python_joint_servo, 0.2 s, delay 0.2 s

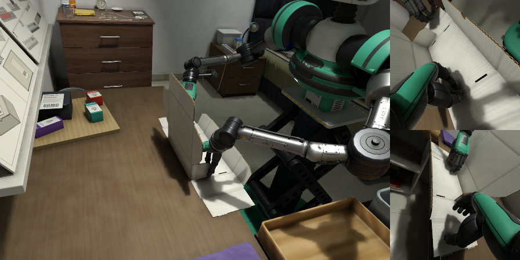R joints 9 49 -13 103 85 -61 -56, 444 -230 804, 8 14 -99, 43 89 16, 57, tips 14 11 124, 21 83 125, 4 83 125, -12 83 122, -27 85 109. L joints 62 41 -75 91 79 -58 -46, 486 99 786, 10 18 -98, -6 98 18, 27, tips 15 -34 125, 20 -46 120, 6 -105 124, -13 -107 121, -28 -103 103. Torso joints 263. Base. Camera 823 692 1402, -34 -75 -56, -93 34 11
right.servo_j([0.155, 0.863, -0.223, 1.796, 1.487, -1.064, -0.973])
right.gripper.move(0.057)
right.move_thumb(0.014, 0.011, 0.124)
right.move_index(0.021, 0.083, 0.125)
right.move_middle(0.004, 0.083, 0.125)
right.move_ring(-0.012, 0.083, 0.122)
right.move_little(-0.027, 0.085, 0.109)
left.servo_j([1.081, 0.718, -1.315, 1.595, 1.371, -1.015, -0.795])
left.gripper.move(0.027)
left.move_thumb(0.015, -0.034, 0.125)
left.move_index(0.020, -0.046, 0.120)
left.move_middle(0.006, -0.105, 0.124)
left.move_ring(-0.013, -0.107, 0.121)
left.move_little(-0.028, -0.103, 0.103)
torso.move(0.263)
base.move(0.000, 0.000, 0.000)

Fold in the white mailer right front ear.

right.servo_j([-0.037, 0.902, -0.160, 1.945, 1.401, -0.925, -0.838])
right.move_thumb(0.015, 0.011, 0.124)
right.move_ring(-0.013, 0.083, 0.122)
right.move_little(-0.028, 0.085, 0.109)
left.servo_j([1.083, 0.709, -1.327, 1.585, 1.353, -1.023, -0.780])
left.gripper.move(0.012)
left.move_thumb(0.017, -0.052, 0.119)
left.move_index(0.020, -0.035, 0.114)
left.move_middle(0.004, -0.107, 0.125)
left.move_little(-0.028, -0.105, 0.102)
